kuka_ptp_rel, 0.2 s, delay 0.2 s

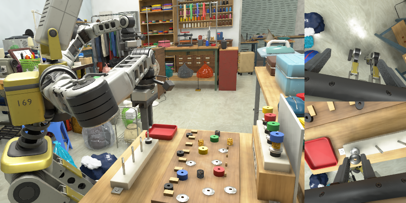R joints 123 83 -106 134 -75 100 -87, 290 -305 87, 0 0 -100, -65 -76 0, 27. L joints 135 44 -110 99 123 -97 52, 404 199 212, 0 0 -100, 0 -100 0, 110. Torso joints 283. Base. Camera 32 -1014 377, 35 89 -27, 92 -38 -6

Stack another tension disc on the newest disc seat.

R: PTP_REL {A1 -0.88, A2 0.26, A3 -0.45, A4 0.35, A5 -1.07, A6 -0.83, A7 -0.08}
R: GRIP(0.0)
